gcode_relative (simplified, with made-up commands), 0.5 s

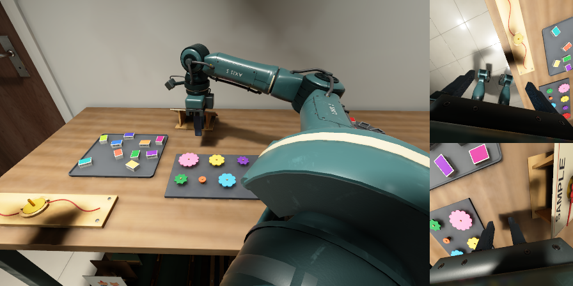R 424 -460 61, -1 1 -100, 49 -87 -2, 31. L 462 4 225, 0 0 -100, 0 -100 0, 110. Base. Head -54 37. Camera 81 -70 393, 47 -65 -60, -81 -59 0

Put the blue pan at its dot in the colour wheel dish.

T1 G91 G1 X92.5 Y74.6 Z0.5 A0.1 B-0.3 C8.0 S31.3
